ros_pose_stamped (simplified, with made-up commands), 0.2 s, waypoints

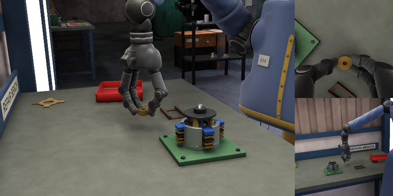R 754 89 66, 0 0 -100, 43 -90 0, 25, tips 0 -24 177, 15 23 178, -15 23 178. Base. Camera 1172 902 347, -45 -85 -27, -88 48 -4
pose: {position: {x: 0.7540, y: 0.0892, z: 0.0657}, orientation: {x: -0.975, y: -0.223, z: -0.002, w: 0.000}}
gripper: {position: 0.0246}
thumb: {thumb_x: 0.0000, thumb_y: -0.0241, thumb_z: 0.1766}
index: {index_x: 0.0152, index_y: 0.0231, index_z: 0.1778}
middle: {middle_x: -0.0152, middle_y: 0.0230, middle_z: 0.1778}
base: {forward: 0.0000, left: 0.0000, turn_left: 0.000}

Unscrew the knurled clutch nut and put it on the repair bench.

pose: {position: {x: 0.7532, y: 0.0887, z: 0.0324}, orientation: {x: -0.975, y: -0.222, z: -0.003, w: -0.002}}
gripper: {position: 0.0096}
thumb: {thumb_x: 0.0000, thumb_y: -0.0095, thumb_z: 0.1709}
index: {index_x: 0.0152, index_y: 0.0137, index_z: 0.1745}
middle: {middle_x: -0.0152, middle_y: 0.0132, middle_z: 0.1746}
base: {forward: 0.0000, left: -0.0002, turn_left: 0.000}
